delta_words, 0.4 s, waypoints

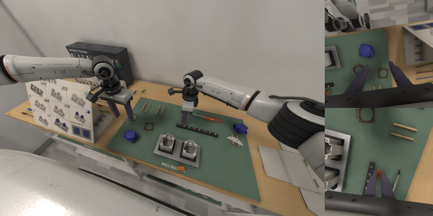R 120 496 371, 0 100 0, 20 0 98, 13. L -191 429 335, 0 100 0, -95 0 30, 68. Base. Camera 544, 0 74 68, 100 0 0

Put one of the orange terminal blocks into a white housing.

R left 78 up 71 near 116 tipnear 13 cw 5 tipleft 3 close 3 L right 0 B500500500
